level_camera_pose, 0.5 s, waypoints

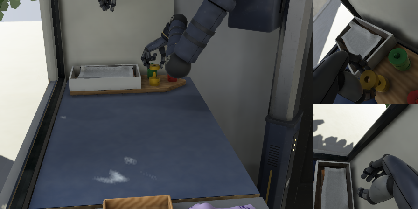R -202 250 1589, 0 100 0, -90 0 44, 20, tips 15 29 124, 21 64 125, 4 65 125, -13 65 121, -28 66 109. L -6 497 1579, 1 100 0, 99 -1 -14, 40, tips 15 -17 125, 24 -72 126, 6 -73 125, -10 -41 65, -21 -40 58. Base. Camera 1544, 0 40 92, 100 -1 0
R449563647500600500410500544020t500500500i500500500m500500500r500500500l500500500 L499624645501600500599499486040t500500500i500500500m500500500r500500500l500500500 B500500500

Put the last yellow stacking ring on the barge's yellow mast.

L498627645501600500599499486038t500498500i500501500m500501500l500500499
